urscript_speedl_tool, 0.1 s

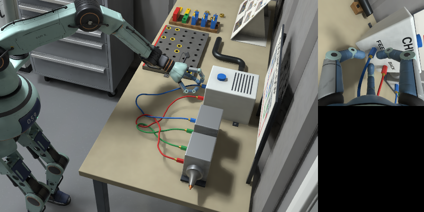R 227 994 1185, 88 41 -25, -5 -44 -90, 30, tips 0 -23 133, 20 11 133, -20 12 132. Base. Camera 1053, 3 69 72, 100 -4 0

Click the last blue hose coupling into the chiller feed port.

speedl(in_tool([0.012, 0.008, -0.027, 0.00, 0.00, 0.00]), a=5)
rq_move(201)
set_thumb([0.000, 0.000, 0.000])
set_index([0.000, 0.000, 0.000])
set_middle([0.000, 0.000, 0.000])
set_base([0.000, 0.000, 0.00])
